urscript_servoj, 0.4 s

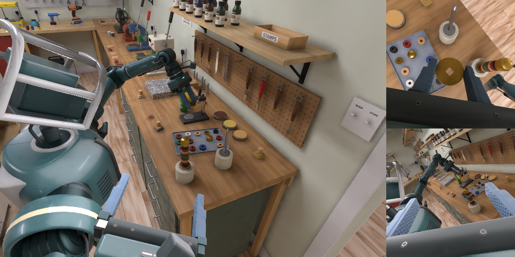R joints 26 65 46 117 -38 82 6, 259 -299 488, 34 94 -7, 90 -35 -26, 110. L joints 101 71 -72 106 -76 83 -3, 474 292 299, 41 -36 -84, -66 -75 1, 45. Torso joints 417. Base. Camera 235 -525 778, 24 77 -59, 96 -27 3
servoj([0.4589, 1.1334, 0.7946, 2.0373, -0.6632, 1.4330, 0.1040]) # right
rq_move(0) # right
servoj([1.7543, 1.2436, -1.2575, 1.8425, -1.3256, 1.4433, -0.0585]) # left
rq_move(151) # left
set_torso([0.417])
set_base([0.000, 0.000, 0.0000])

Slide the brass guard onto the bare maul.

servoj([0.4611, 1.1368, 0.7927, 2.0350, -0.6613, 1.4319, 0.1039]) # right
servoj([1.9334, 1.2201, -1.4619, 1.7808, -1.2565, 1.4076, -0.1330]) # left
rq_move(164) # left
set_torso([0.416])
set_base([0.000, 0.000, 0.0001])
